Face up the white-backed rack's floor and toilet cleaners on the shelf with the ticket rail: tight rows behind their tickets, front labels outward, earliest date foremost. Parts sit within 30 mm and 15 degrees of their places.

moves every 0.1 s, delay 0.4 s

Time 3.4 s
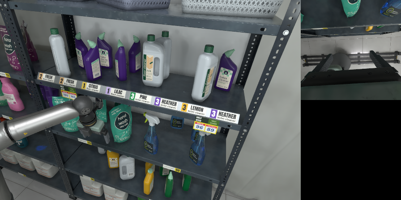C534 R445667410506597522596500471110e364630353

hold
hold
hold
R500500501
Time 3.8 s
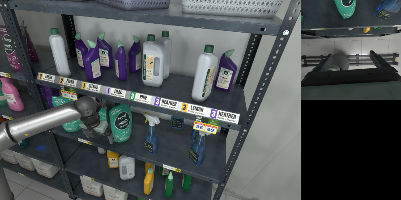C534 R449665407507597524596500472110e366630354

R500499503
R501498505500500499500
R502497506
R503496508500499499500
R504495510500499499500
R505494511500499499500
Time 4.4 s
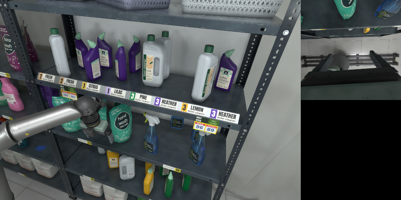C534 R449665408507597524596500472110e366631354

R505494512500499498500e509501503
R506494513501499498500e510501500
R507491512502499498500e512502501
R507491513502499499500e512503502
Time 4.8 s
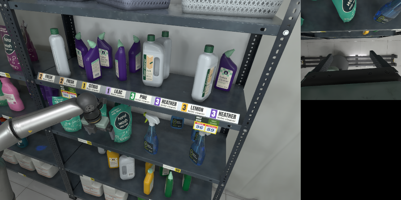C534 R450663412509597524596498473110e368631356

R507491512503499499500e513502501
R508489510504499499500e513502499
R508487508505499499500e514503497
R508485507506499499500e514503495
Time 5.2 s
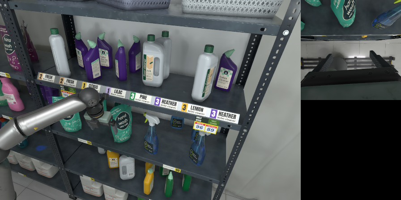C534 R453659418511596526597496474110e372632358

R509483504507499499500e515503493
R508480501507500499500e514503491
R508478497508500499500e513503489
R507476495509500499500e511502487
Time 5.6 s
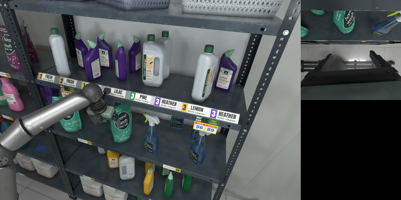C534 R456654422511594532597497475110e378633358

R506474492509500499500e510502486
R504472489509500498500e508503485
R504472486510501498500e506503483
R503471484510501498500e505502483
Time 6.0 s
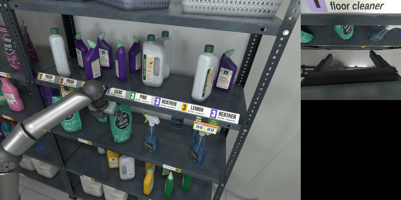C534 R460645422512590543597499476110e385634354

R502471483509501498500e504502484
R499472482508501498500e502502484
R499474481508501497500e501502485
R498476482508501497500e500502487
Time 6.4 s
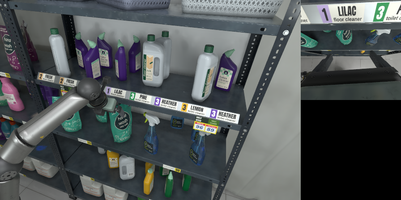C534 R462632416515582555597500474110e389635347

R497479484507501498500e500502488
R498483486505501499500e500501490
R498486489504501499500e499500492
R498490492503500499500e499501494
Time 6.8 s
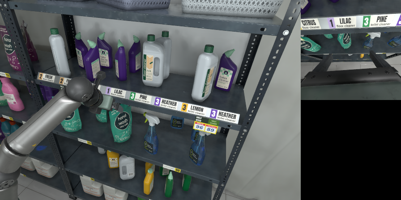C534 R462620408519574565596500473110e390636340

R499494494502500499500e499501497
Re500501499
R499499500
hold
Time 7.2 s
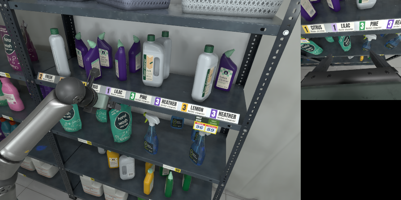C534 R461612402521568570596500471110e390637336

hold
hold
R500499500
R500496500e500495500
R500491500e499490499
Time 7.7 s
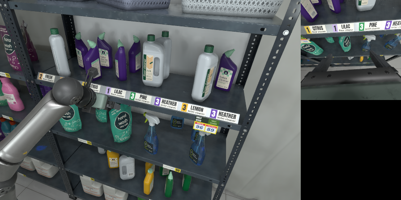C534 R461611401521567571596500471110e390637335

R500487501e499485499
R501484500e499482499
R500480500e500480500
R500476500e504481503
R500474500e507482505
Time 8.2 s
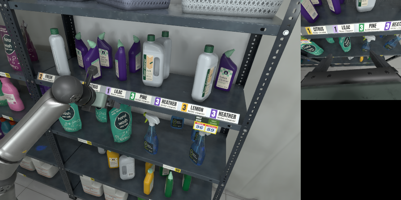C534 R460609401521567571596500471110e390635335

R501478500e503481502
R500479500e501480501
R500479500e501480501
R500479500e500480500
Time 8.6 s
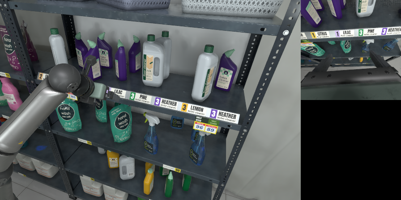C534 R460600401521567571596500472110e391626336

R500481500e498479498
R500481500e498479499
R500479500e501480501
R500479500e500480500
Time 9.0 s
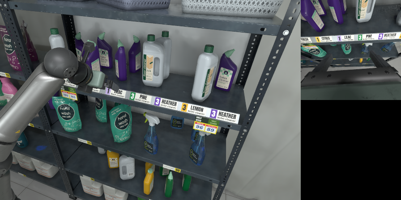C534 R461590401521567571596500471110e392618337

R500479500e500480500
R500480501e499480500
R500482501e498479499
R500480500e499480499
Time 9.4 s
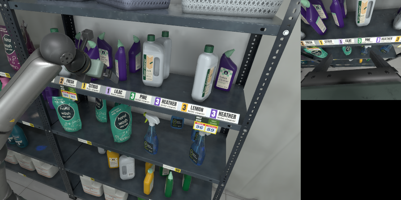C534 R461581401521567571596500471110e392609337

R500478499e501480500
R501480500e499480499
R500481500e499479499
R500480500e499480500
